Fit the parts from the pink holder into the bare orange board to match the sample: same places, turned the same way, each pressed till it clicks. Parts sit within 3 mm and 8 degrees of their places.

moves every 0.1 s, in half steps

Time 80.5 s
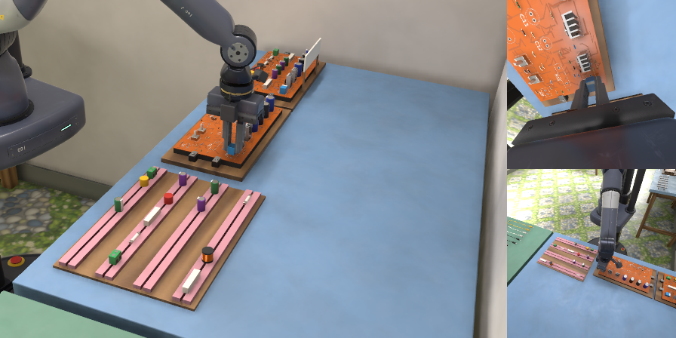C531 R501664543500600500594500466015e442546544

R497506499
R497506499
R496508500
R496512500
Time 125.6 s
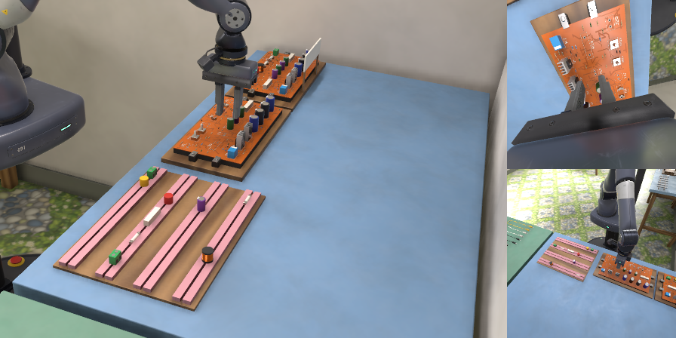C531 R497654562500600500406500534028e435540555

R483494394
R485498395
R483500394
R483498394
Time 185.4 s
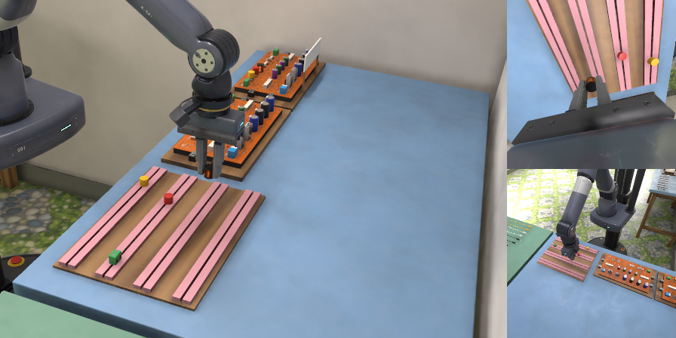C531 R491651499500600500406500534018e430539524

R493498611
R492498609
R493498611
R493498611
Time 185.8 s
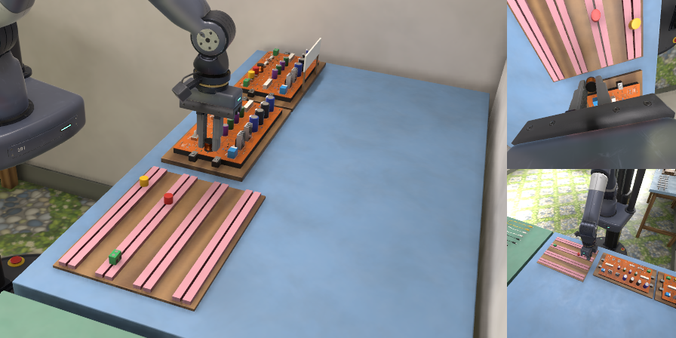C531 R490651524500600500406500534018e429535536

R491498612
R493498611
R494498608
R492500609
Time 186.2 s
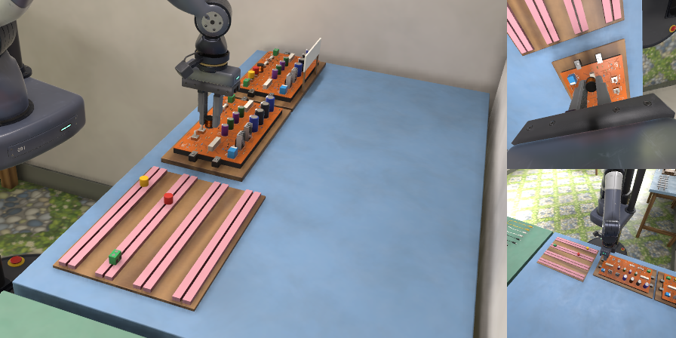C531 R488651548500600500406500534018e428534547

R491500612
R493504606
R494518593
R494536575
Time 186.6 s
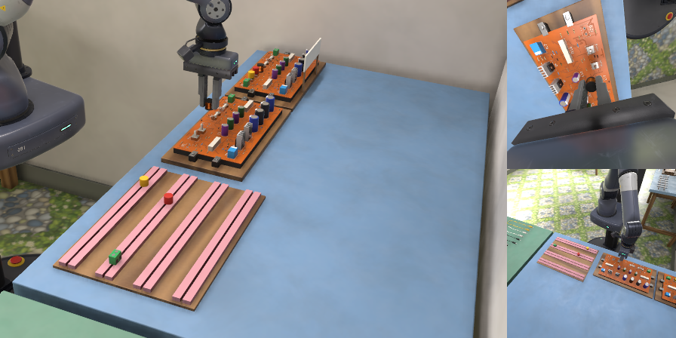C531 R487653572500600500406500534018e429535559

R497544543
R498542514
R498530501
R499514498
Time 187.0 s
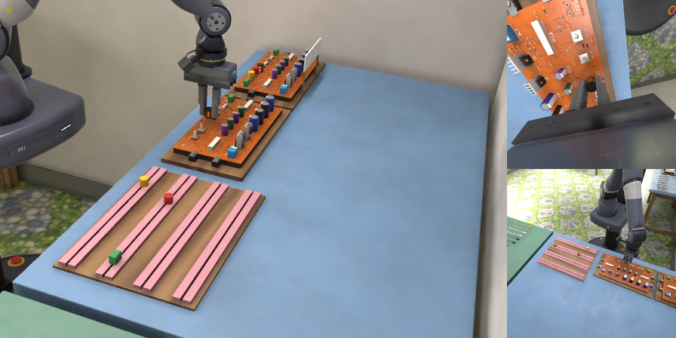C531 R487662578500600500406499534018e433540563

hold
R497500499
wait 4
R499498498
hold
hold
hold
R497504497
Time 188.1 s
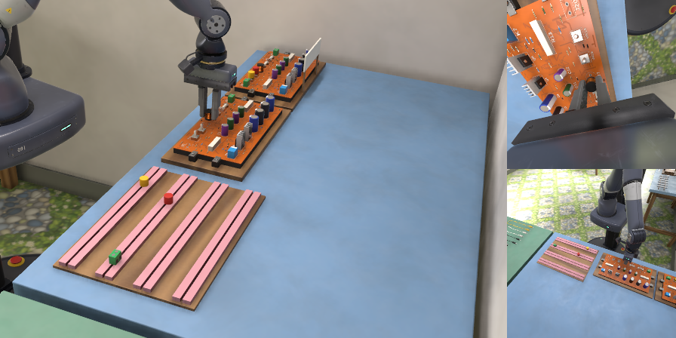C531 R487662578500600500406500534018e434540563

R497508497
R497508499
R499508498
R499508498
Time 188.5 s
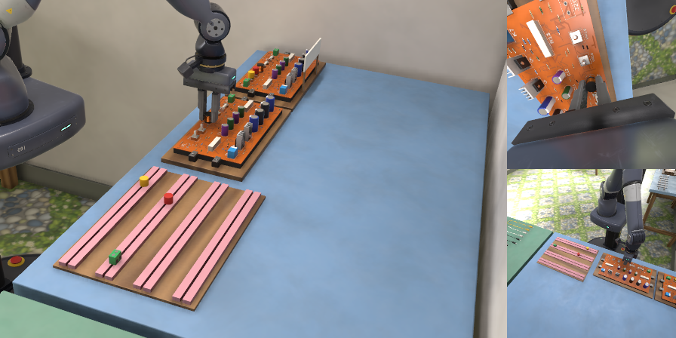C531 R486664577500600500406500534018e435541563

R497506499
R497508499
R497510499
R497514499
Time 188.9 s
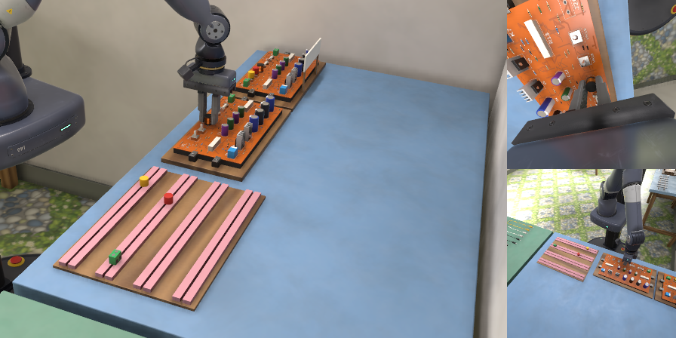C531 R487665577500600500406500534018e435542563

R497518499
R497518499
R497514499
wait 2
R497508499
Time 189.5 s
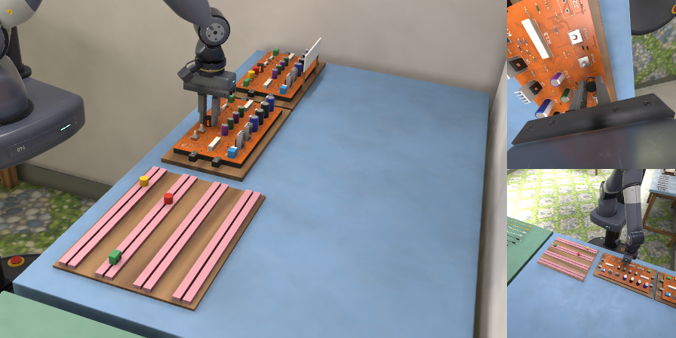C531 R487667577500600500406500534018e436542563

R497502499
R497498499
R497496499
hold
hold
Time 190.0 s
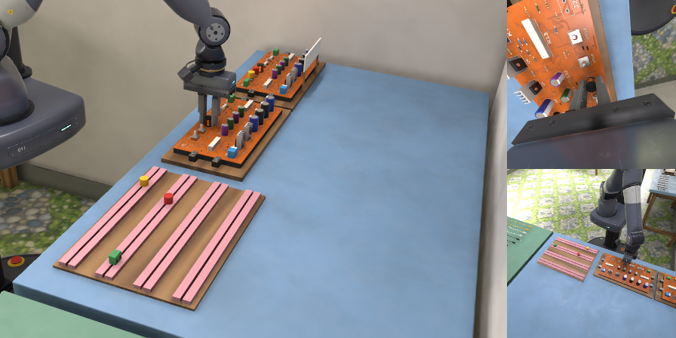C531 R487667577500600500406500534018e436542563

R497496499500500500513
hold
hold
hold
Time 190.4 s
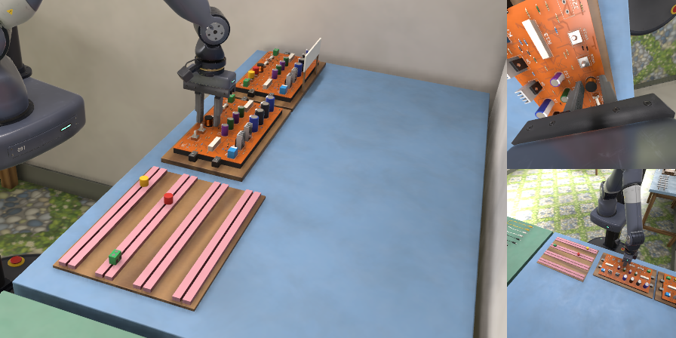C531 R486666577500600500406500534031e436542563

hold
hold
R497480499
R498462496
R495448478
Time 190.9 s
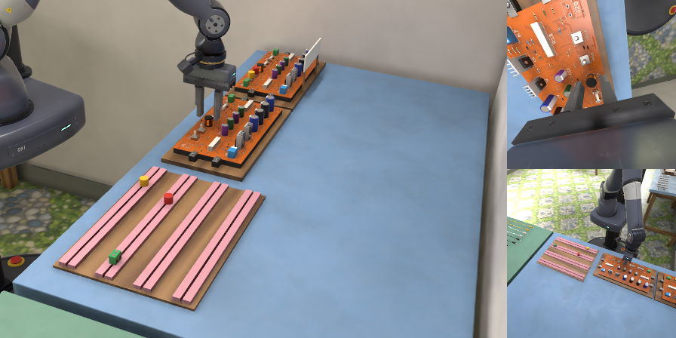C531 R486661577500600500406500534031e433540562

R491444456
R485458428
R480480408
R478494398
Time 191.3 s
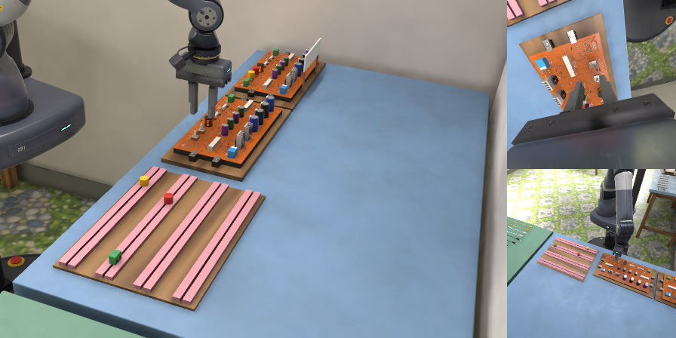C531 R483654560500600501406500534031e427533554

R477498396
R479500395
R478498394
R477498392
